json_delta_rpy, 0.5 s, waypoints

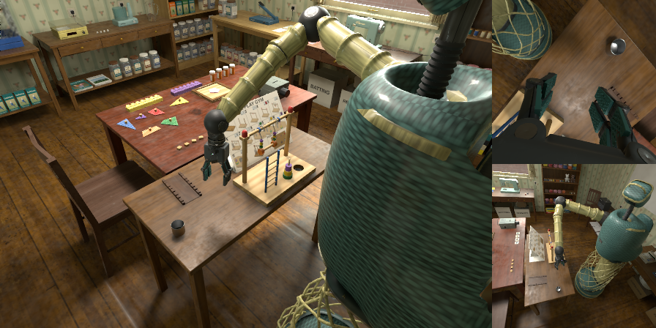R 630 60 211, -4 9 -99, 90 43 1, 70. Base. Camera -87 604 977, 56 -55 -62, -70 -72 0

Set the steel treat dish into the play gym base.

{"arm": {"position": {"x": 38.3, "y": 165.0, "z": -85.0}, "rotation": {"roll": -4.3, "pitch": -1.7, "yaw": -1.9}}}
